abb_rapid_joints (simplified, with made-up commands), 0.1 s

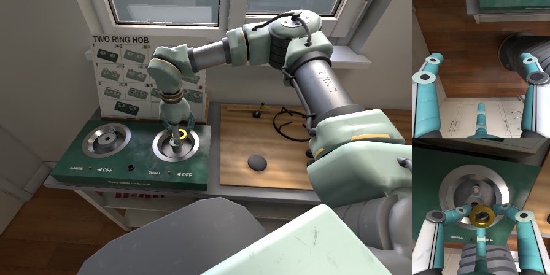R joints 102 28 -109 98 -107 90 3, 504 -124 111, -1 -1 -100, -79 -62 1, 43, tips 0 -29 145, 27 15 146, -25 14 145. L joints 125 64 -104 107 -117 129 -93, 419 371 285, 0 0 -100, 0 -100 0, 142, tips 0 82 147, 71 -41 147, -71 -41 147. Torso joints 308. Base. Head -25 49. Camera 97 -32 561, 59 -28 -75, -43 -90 0
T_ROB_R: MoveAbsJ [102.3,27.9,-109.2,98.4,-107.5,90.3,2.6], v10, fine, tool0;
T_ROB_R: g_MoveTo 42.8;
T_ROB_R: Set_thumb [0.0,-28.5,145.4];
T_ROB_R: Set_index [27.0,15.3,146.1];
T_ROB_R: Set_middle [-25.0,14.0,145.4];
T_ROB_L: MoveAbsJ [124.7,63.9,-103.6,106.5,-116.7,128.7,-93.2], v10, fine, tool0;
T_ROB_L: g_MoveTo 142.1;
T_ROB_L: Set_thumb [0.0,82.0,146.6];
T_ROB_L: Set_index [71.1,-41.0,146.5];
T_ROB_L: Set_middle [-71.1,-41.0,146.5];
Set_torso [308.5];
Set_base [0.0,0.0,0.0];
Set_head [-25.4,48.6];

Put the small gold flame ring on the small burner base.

T_ROB_R: MoveAbsJ [101.9,25.7,-108.7,95.8,-107.2,90.2,2.3], v150, fine, tool0;
T_ROB_R: g_MoveTo 28.2;
T_ROB_R: Set_thumb [0.0,-19.8,142.4];
T_ROB_R: Set_index [14.5,8.2,141.2];
T_ROB_R: Set_middle [-13.2,8.2,141.3];
T_ROB_L: MoveAbsJ [124.7,63.9,-103.5,106.6,-116.7,128.7,-93.1], v10, fine, tool0;
Set_base [-0.2,-0.1,0.0];
